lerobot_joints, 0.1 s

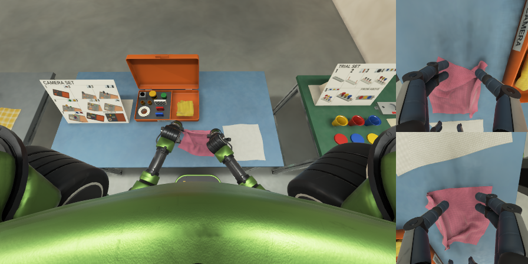R joints -33 -20 105 -31 -55 -130, 363 -96 60, 2 0 -100, -99 11 -2, 49, tips 0 -33 146, 12 33 147, -12 32 147. L joints -20 -16 103 -12 -46 -162, 411 120 64, 3 -1 -100, 99 -12 3, 49, tips 0 33 146, 12 -32 147, -12 -33 147. Torso joints 823. Base. Head 0 69. Camera 88 0 953, 36 0 -93, 0 -100 0
{"right_j1.pos": -32.7, "right_j2.pos": -19.7, "right_j3.pos": 104.6, "right_j4.pos": -30.5, "right_j5.pos": -54.6, "right_j6.pos": -129.9, "right_grip.pos": 39, "right_thumb_x.pos": 0.0, "right_thumb_y.pos": -33.4, "right_thumb_z.pos": 145.9, "right_index_x.pos": 11.5, "right_index_y.pos": 32.6, "right_index_z.pos": 146.9, "right_middle_x.pos": -11.5, "right_middle_y.pos": 32.2, "right_middle_z.pos": 147.0, "left_j1.pos": -19.8, "left_j2.pos": -16.5, "left_j3.pos": 102.8, "left_j4.pos": -11.7, "left_j5.pos": -45.8, "left_j6.pos": -161.9, "left_grip.pos": 39, "left_thumb_x.pos": 0.0, "left_thumb_y.pos": 33.5, "left_thumb_z.pos": 145.6, "left_index_x.pos": 11.5, "left_index_y.pos": -32.2, "left_index_z.pos": 146.9, "left_middle_x.pos": -11.5, "left_middle_y.pos": -32.5, "left_middle_z.pos": 146.8, "t1.pos": 823.4, "forward.pos": 0.0, "left.pos": 0.0, "turn_left.pos": 0.0, "pan.pos": 0.0, "tilt.pos": 68.7}

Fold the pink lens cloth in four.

{"right_j1.pos": -34.1, "right_j2.pos": -21.5, "right_j3.pos": 106.5, "right_j4.pos": -28.6, "right_j5.pos": -56.6, "right_j6.pos": -130.2, "right_grip.pos": 39, "right_thumb_x.pos": 0.0, "right_thumb_y.pos": -33.7, "right_thumb_z.pos": 145.9, "right_index_x.pos": 11.5, "right_index_y.pos": 32.5, "right_index_z.pos": 146.9, "right_middle_x.pos": -11.5, "right_middle_y.pos": 32.0, "right_middle_z.pos": 147.0, "left_j1.pos": -19.2, "left_j2.pos": -16.5, "left_j3.pos": 103.4, "left_j4.pos": -9.4, "left_j5.pos": -48.7, "left_j6.pos": -164.8, "left_grip.pos": 39, "left_thumb_x.pos": 0.0, "left_thumb_y.pos": 33.5, "left_thumb_z.pos": 145.6, "left_index_x.pos": 11.5, "left_index_y.pos": -31.8, "left_index_z.pos": 146.9, "left_middle_x.pos": -11.5, "left_middle_y.pos": -33.0, "left_middle_z.pos": 146.8, "t1.pos": 823.4, "forward.pos": 0.0, "left.pos": -0.1, "turn_left.pos": 0.0, "pan.pos": 0.0, "tilt.pos": 68.6}
